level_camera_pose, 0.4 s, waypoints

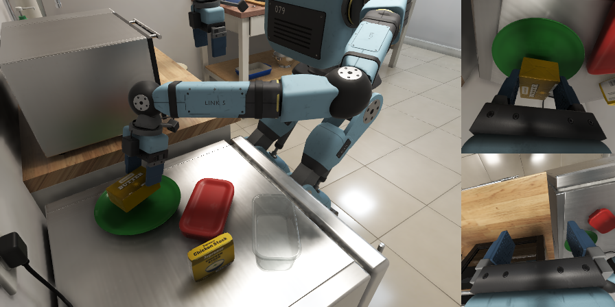R -66 260 842, 0 100 0, 52 0 -85, 94. L -214 441 517, -19 95 -24, 79 0 -61, 61. Camera 1376, -2 60 80, 100 3 0
R483565460500600500552500415094 L447610379481595476579500439061

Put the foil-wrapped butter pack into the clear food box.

R484565461 L455594376484597480585503447050
